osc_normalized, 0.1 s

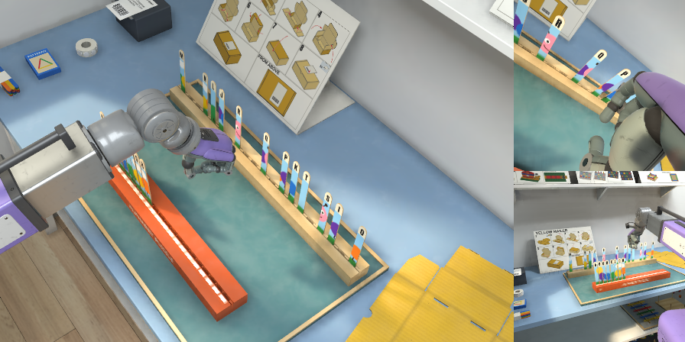R 705 126 181, -6 -2 -100, 99 14 -6, 4, tips 17 31 104, 18 65 105, 7 35 84, -9 31 78, -18 32 70. Base. Camera 464 -601 1101, 27 58 -77, 92 -38 4

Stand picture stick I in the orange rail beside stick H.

[0.111, -0.086, -0.001, 0.008, 0.006, 0.001, 0.91, 0.000, 0.000, 0.000, 0.000, 0.000, 0.000, 0.000, 0.000, 0.000, 0.000, 0.000, 0.000, 0.000, 0.000, 0.000, 0.000, 0.000, 0.000]
